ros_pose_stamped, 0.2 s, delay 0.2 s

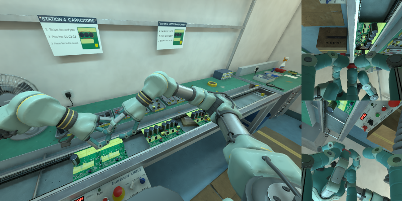R 427 -24 355, 2 72 -70, -100 2 0, 44, tips 0 -31 147, 26 15 147, -26 15 147. L 440 -5 330, 0 -66 -75, 87 37 -33, 11, tips 0 13 132, 12 -7 132, -12 -6 132. Base. Head -27 34. Camera 105 3 694, 73 -40 -55, -46 -89 3
right_pose: {position: {x: 0.4273, y: -0.0240, z: 0.3552}, orientation: {x: -0.645, y: 0.658, z: 0.270, w: 0.279}}
right_gripper: {position: 0.0442}
right_thumb: {thumb_x: 0.0000, thumb_y: -0.0306, thumb_z: 0.1469}
right_index: {index_x: 0.0259, index_y: 0.0149, index_z: 0.1466}
right_middle: {middle_x: -0.0259, middle_y: 0.0149, middle_z: 0.1466}
left_pose: {position: {x: 0.4400, y: -0.0051, z: 0.3298}, orientation: {x: 0.469, y: 0.810, z: -0.304, w: 0.175}}
left_gripper: {position: 0.0111}
left_thumb: {thumb_x: 0.0000, thumb_y: 0.0134, thumb_z: 0.1320}
left_index: {index_x: 0.0116, index_y: -0.0065, index_z: 0.1317}
left_middle: {middle_x: -0.0124, middle_y: -0.0062, middle_z: 0.1318}
base: {forward: 0.0000, left: 0.0000, turn_left: 0.000}
head: {pan: -0.475, tilt: 0.594}

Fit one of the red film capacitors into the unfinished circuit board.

right_pose: {position: {x: 0.4287, y: -0.0101, z: 0.3426}, orientation: {x: -0.642, y: 0.657, z: 0.273, w: 0.285}}
right_gripper: {position: 0.0445}
right_thumb: {thumb_x: 0.0000, thumb_y: -0.0304, thumb_z: 0.1470}
right_index: {index_x: 0.0267, index_y: 0.0153, index_z: 0.1471}
right_middle: {middle_x: -0.0267, middle_y: 0.0153, middle_z: 0.1471}
left_pose: {position: {x: 0.4404, y: -0.0053, z: 0.3296}, orientation: {x: 0.469, y: 0.810, z: -0.304, w: 0.175}}
left_gripper: {position: 0.0000}
left_thumb: {thumb_x: 0.0000, thumb_y: 0.0106, thumb_z: 0.1309}
left_index: {index_x: 0.0084, index_y: -0.0039, index_z: 0.1297}
left_middle: {middle_x: -0.0100, middle_y: -0.0047, middle_z: 0.1306}
base: {forward: -0.0001, left: -0.0002, turn_left: 0.000}
